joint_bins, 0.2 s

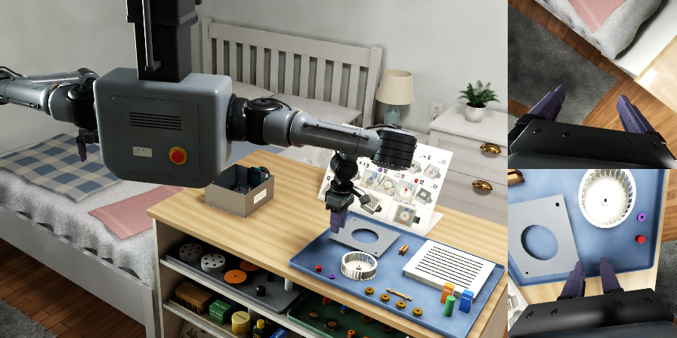R joints 90 107 -115 131 -71 -16 47, 212 -462 99, 0 0 -100, -91 41 0, 29. L joints 102 83 -108 128 -84 -3 -46, 331 401 181, 1 0 -100, 0 -100 0, 94. Torso joints 491. Base. Camera -1273 -488 1004, 88 18 -44, 20 -98 2

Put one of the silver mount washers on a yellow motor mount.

127 155 123 118 136 129 89 80 127 128 127 127 130 127 127 255 130 128 128 128
